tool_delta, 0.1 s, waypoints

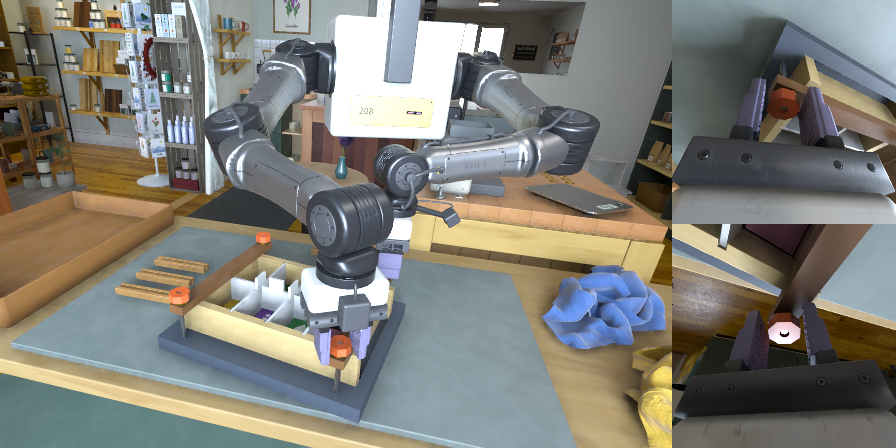R 24 336 402, 0 100 0, 96 0 28, 36. L 112 335 619, 0 100 -1, -10 -1 -100, 36. Base. Camera 454, 2 39 92, 100 -6 0

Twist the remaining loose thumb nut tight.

R500500500500500449500 L500500500500500449500 B500500500
